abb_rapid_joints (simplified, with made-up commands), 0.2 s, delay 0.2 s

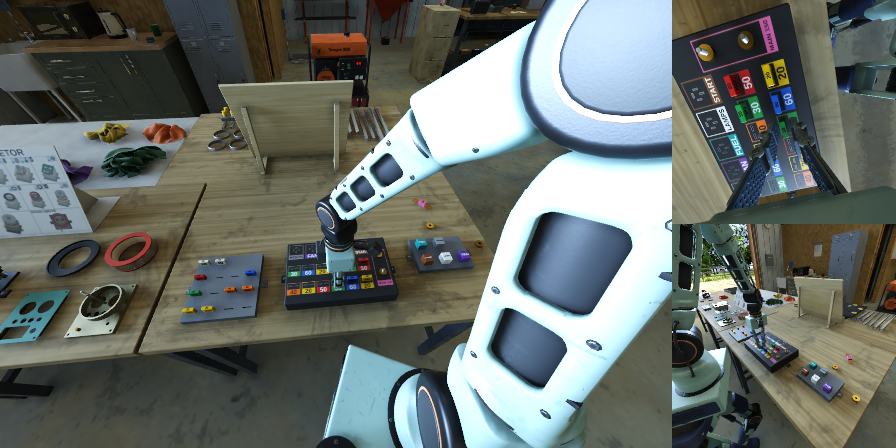R joints -16 17 32 134 -17 32 -52, 265 242 79, 0 0 -100, -92 -40 0, 22. Torso joints 375. Base. Camera -7 159 657, 61 20 -77, 31 -95 0
MoveAbsJ [-16.2,17.0,32.3,133.9,-16.7,32.5,-52.2], v10, fine, tool0;
g_MoveTo 21.7;
Set_torso [375.1];
Set_base [0.0,0.0,0.0];

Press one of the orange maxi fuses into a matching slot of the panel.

MoveAbsJ [-22.2,16.8,34.9,128.0,-15.2,38.8,-45.9], v300, fine, tool0;
